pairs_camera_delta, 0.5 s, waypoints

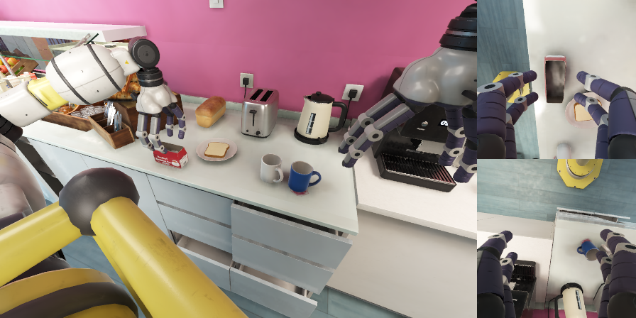R 387 0 478, 0 79 61, -98 -13 17, 202, tips 29 -117 235, 29 116 235, -29 116 235, -29 -116 235. L -307 -81 851, 0 79 61, 35 -57 74, 93, tips 29 60 235, 29 -59 235, -29 -60 235, -29 59 235. Camera 1469, 0 -79 -61

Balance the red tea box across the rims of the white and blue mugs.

R: position x=+0 y=+0 z=+0 | L: position x=+0 y=+37 z=+25 grip=-7 thumb thumb_x=+0 thumb_y=-6 thumb_z=+0 index index_x=+0 index_y=+6 index_z=+0 middle middle_x=+0 middle_y=+6 middle_z=+0 ring ring_x=+0 ring_y=-6 ring_z=+0
